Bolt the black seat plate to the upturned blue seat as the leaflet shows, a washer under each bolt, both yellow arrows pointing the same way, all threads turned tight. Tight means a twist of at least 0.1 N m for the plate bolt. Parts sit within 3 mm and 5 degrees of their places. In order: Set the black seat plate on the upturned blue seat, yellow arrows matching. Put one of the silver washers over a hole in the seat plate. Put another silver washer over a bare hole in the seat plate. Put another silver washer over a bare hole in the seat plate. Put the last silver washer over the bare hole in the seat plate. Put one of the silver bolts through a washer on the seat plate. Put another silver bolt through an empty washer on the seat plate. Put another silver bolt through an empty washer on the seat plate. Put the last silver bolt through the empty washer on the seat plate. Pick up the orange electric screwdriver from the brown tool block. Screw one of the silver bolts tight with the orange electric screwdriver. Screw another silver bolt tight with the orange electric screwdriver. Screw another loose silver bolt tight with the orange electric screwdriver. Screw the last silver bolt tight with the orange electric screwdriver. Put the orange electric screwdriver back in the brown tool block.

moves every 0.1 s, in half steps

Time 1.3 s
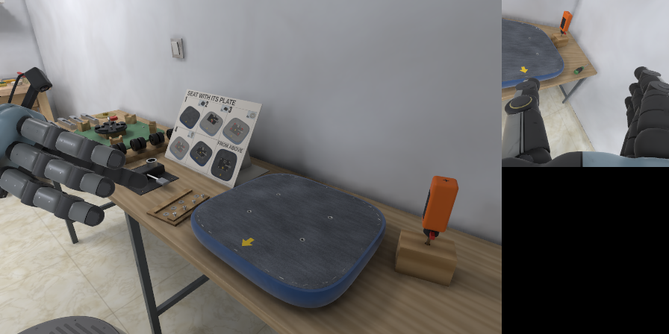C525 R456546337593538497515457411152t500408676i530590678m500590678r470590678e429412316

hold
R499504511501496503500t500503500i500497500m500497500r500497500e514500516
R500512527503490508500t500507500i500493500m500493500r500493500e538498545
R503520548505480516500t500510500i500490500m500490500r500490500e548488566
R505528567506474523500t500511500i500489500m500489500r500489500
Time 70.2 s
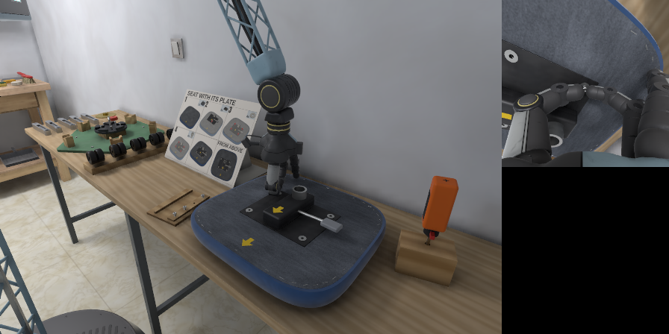C525 R519608440501600503535496594003t500486658i530606671m500511661r470605671e462440462

hold
Rt500502499i500501499m500495498
Rt500501499i500500499m500498499
Rt500499500i500500501m500501500
hold
R500500500t500498500m500502500
Rt500498500i500499500
Rt500496500i500503498m500504500r500504498
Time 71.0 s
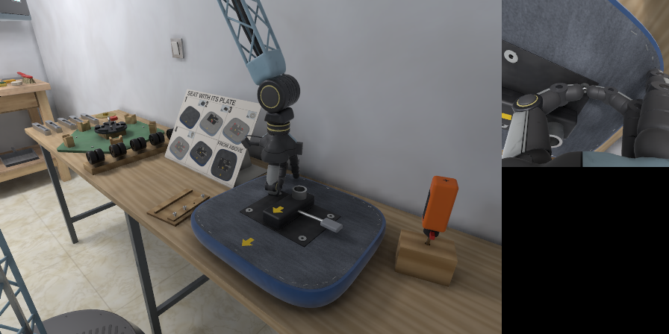C525 R519608440501600503535496594005t500484658i530606671m500513661r470605671e462440462

Ri500509493m500504500r500511493
Ri500513491m500503499r500514490
Ri500512491r500513490
R500498500i500510492r500510492
R498488501i500506495e499486498
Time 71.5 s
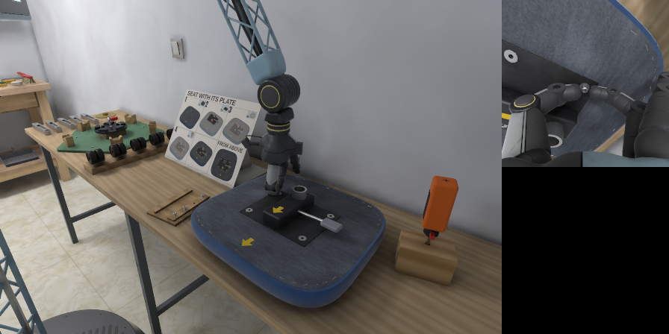C525 R519608440501600503535496594012t500481658i530620662m500516660r470619661e462440462

R494474502502500499500i500505496r500504497e500470494
R480464503510500497500e513442465
R462462506517500493500e526418430
R460470507521498492500e537422402
R464482506523496492500e537448401
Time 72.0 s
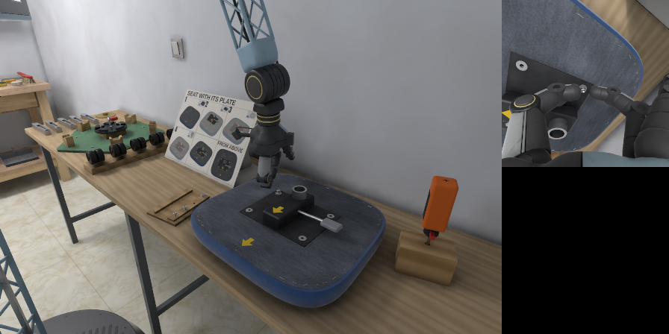C525 R513600442506599513534486593012t500481658i530624657m500517660r470625657e467425450

R470490504523496494500e532472412
R468492505525496493500e523484433
R460492507527494492500e513494463
R443494512530490489500e506506490
R426494518530486488500
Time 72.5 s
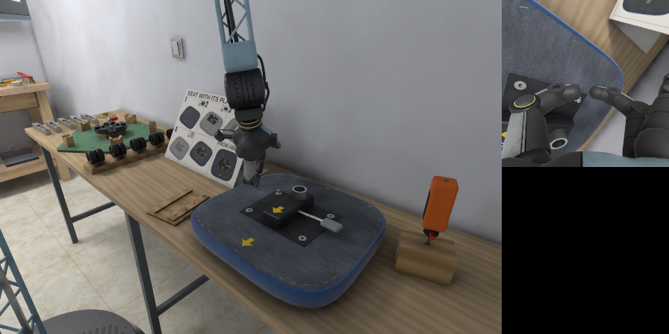C525 R503598444512593534527464589012t500481658i530625657m500517660r470625657e471421437

R411498523520484490500
R399506526507480496500
R395516531487478504500
R396524535469480509500
R406532535457484508500e439496617
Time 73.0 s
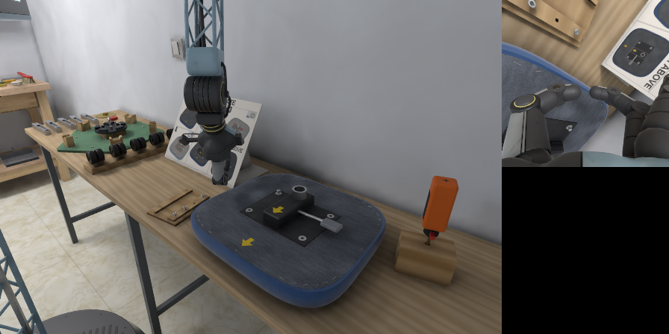C525 R478600452507593535512464593012t500481658i530625657m500517660r470625657e466422451

R415540530450488508500e434506614
R432546525455492508500e442520597
R447548519464496506500
R468542511480498503500
R481532505
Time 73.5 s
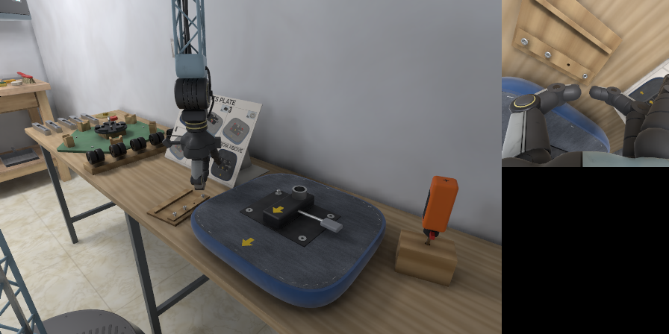C525 R463610456501600505506495600012t500481658i530625657m500517660r470625657e453428473

R494518502498500501500
hold
hold
hold
R499512498
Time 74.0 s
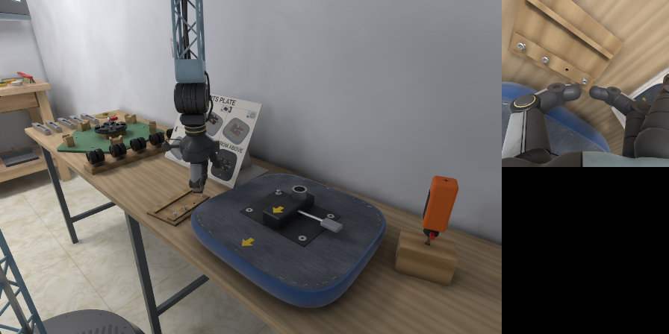C525 R461613457500600503506497600012t500481658i530625657m500517660r470625657e452430474

R499524498
R498530501
R501528502
R500522500
R500512500
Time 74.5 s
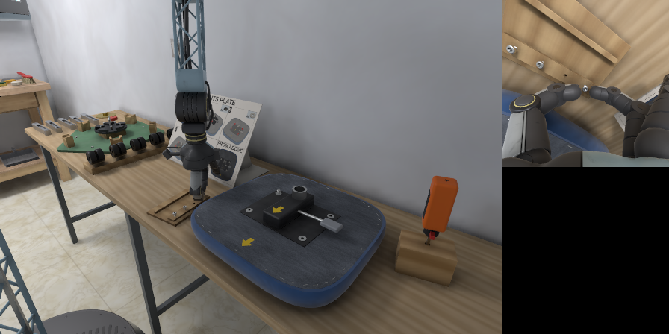C525 R461620457500600503506497600012t500481658i530625657m500517660r470625657e453437475

hold
R500500500
hold
hold
Rt500504500m500496500
Rt500505500m500495500
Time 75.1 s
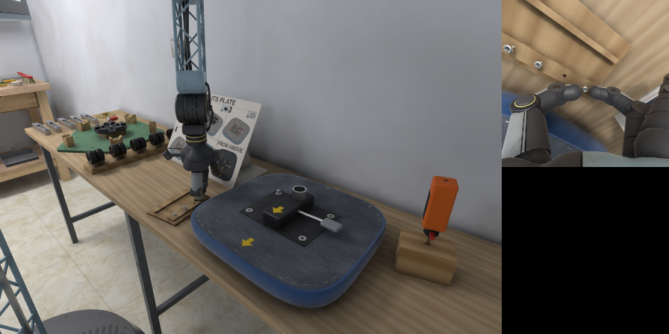C525 R461620457500600503506497600010t500482658i530625657m500515660r470625657e453438475

Rt500505500m500495500
Rt500505500m500495500
Rt500504500m500495500
Rt500500499m500498499
Rt500501498i500497503m500495497r500498502
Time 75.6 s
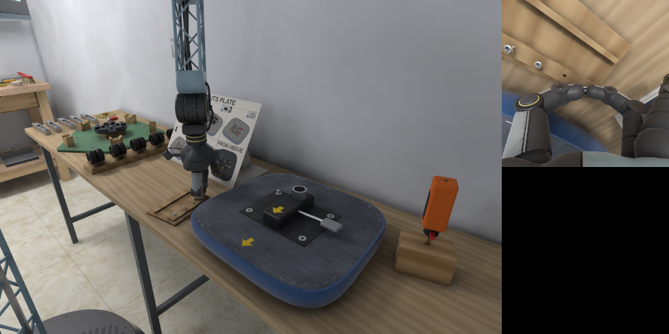C525 R461620457500600504506496600003t500486659i530625657m500512661r470625657e453437475

Ri500493506r500494505
R500496500t500503498i500493506m500495497r500492506
R499488498i500493506r500493506
R501472498i500494505r500492506
R505454495r500492506
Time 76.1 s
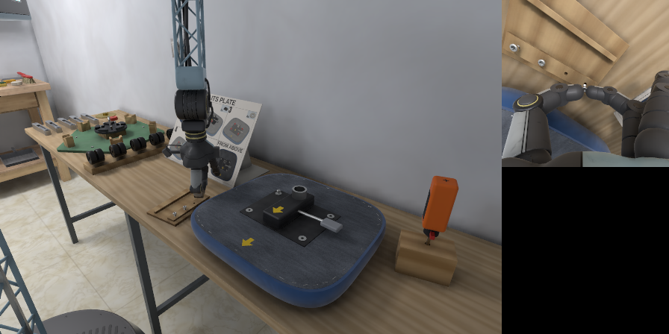C525 R461617457500600504506496600003t500485658i530616665m500511660r470615665e453435475

R516440483i500498502r500496503
R535436463r500497502
R555440443
R569452429500498500500e553448398
R574464421e546466404
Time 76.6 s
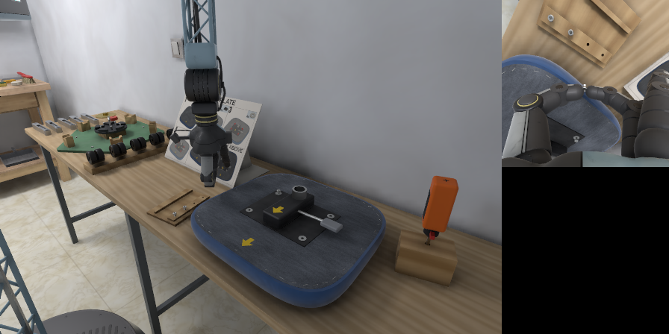C525 R473602444501600504505496600003t500485658i530612667m500511660r470610669e460420459

R574474423i500501499r500498501e536480421
R575482421500498500500e531492433
R577488420e526498445
R572492424r500498501
R561496437
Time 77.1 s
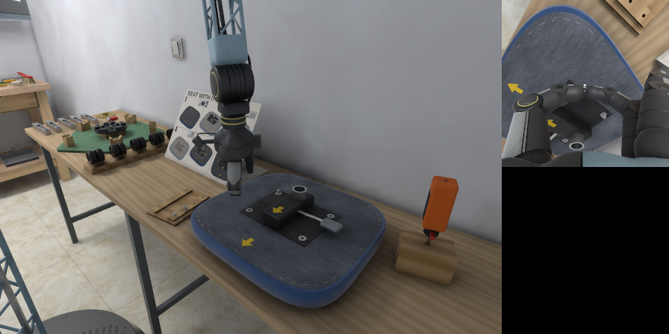C525 R492599425500600504504496600003t500485658i530610669m500511660r470607670e468417443

R547500452r500497501
R533502468
R519502480
R508500492
hold
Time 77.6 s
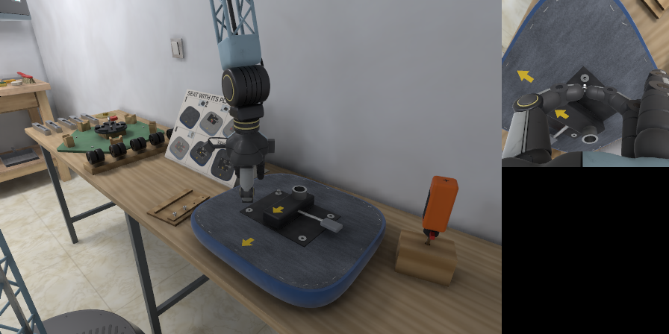C525 R498599418500600504504496600003t500485658i530610669m500511660r470605671e469420442

hold
hold
R502516501
R503530503
R501536502
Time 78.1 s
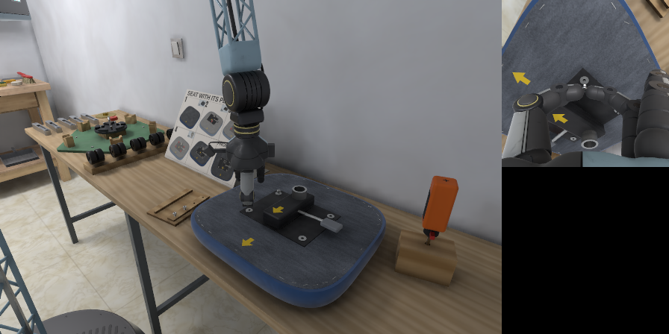C525 R498603419500600504504496600003t500485658i530610669m500511660r470605671e470423442

R501528502
R500520500e507518490
R500514500e506510490
R498512499e506510490
R498510501e502508499
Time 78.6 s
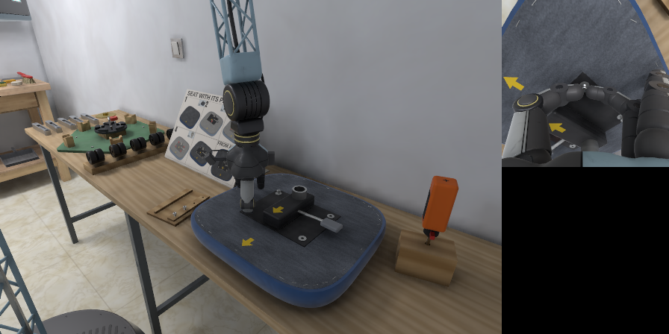C525 R498607419501600504504496600003t500485658i530610669m500511660r470605671e472427440

R498506501e502508499
Re501502498
hold
hold
Rt500502499i500502498m500498499
Rt500500499i500501500m500499500
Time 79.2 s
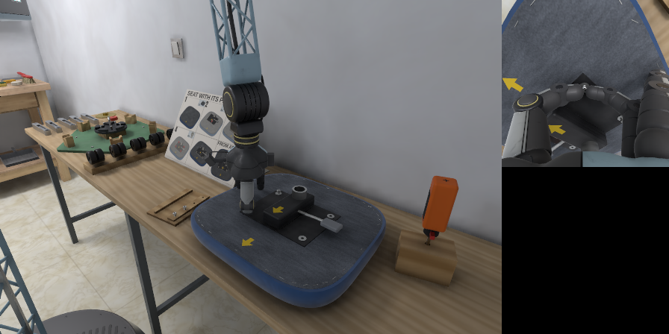C525 R498608419501600504504496600003t500485658i530608670m500511660r470605671e472428440

Rt500499500m500501500
Ri500502499
Rt500498500m500502500
Rt500498500i500499501m500502500
R500500500t500495500i500499500m500504500
Rt500497500i500505497m500504500r500507496
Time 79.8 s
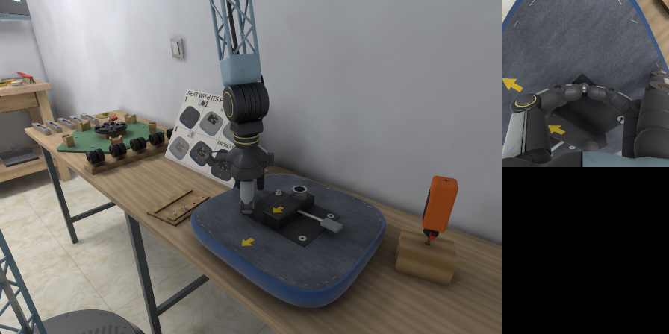C525 R498608419501600504504496600009t500482658i530608670m500514660r470605671e472428440

Ri500508494r500512493
Ri500512491r500515490
R500494500i500507495r500512491
R498482501i500505496r500508493
R495478504t500501500i500505496r500506495
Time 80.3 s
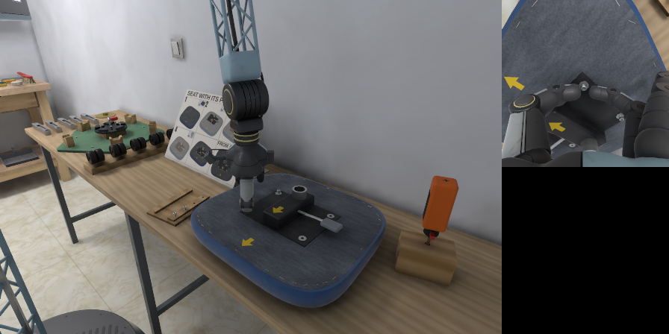C525 R498606419501600504504496600012t500481658i530617664m500516661r470621660e471427440

R487484506501500496500i500506495
R483490507502500493500i500506494
R483490505502500493500
R481490505502498493500i500503497
R480490510500498494500i500505496e482494547
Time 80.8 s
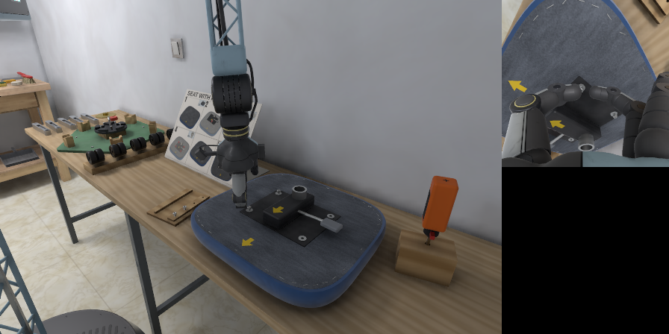C525 R494603421506600505504495600012t500482658i530620661m500516661r470625657e472421436

R480492510502500491500i500505496e474504570
R474494509503500487500e464514593
R468494511503500482500e456524604
R465494516503500482500e455526598
R464496514505500482500e460530580
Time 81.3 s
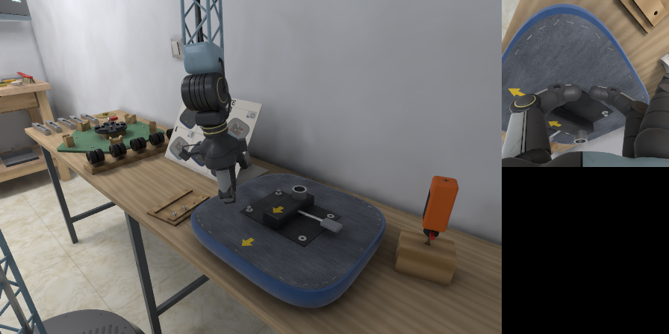C525 R486601424518598508503491600012t500482658i530624658m500516661r470625657e463424456

R464496512505500482500e468522563
R442500522504498484500e469520554
R420504535e464520558
R407510540501498504500e463518554
R408516542500498515500e476504534
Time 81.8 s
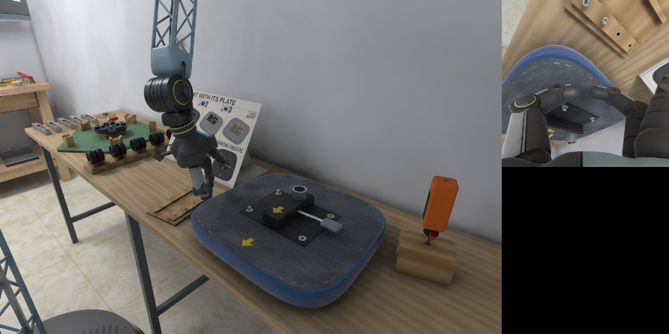C525 R469602432524597511501489599012t500482658i530623658m500516661r470625657e455429471

R411526539495498526500
R419534537489500534500
R436538532488500532500
R453538526492500523500
R471534514496500514500
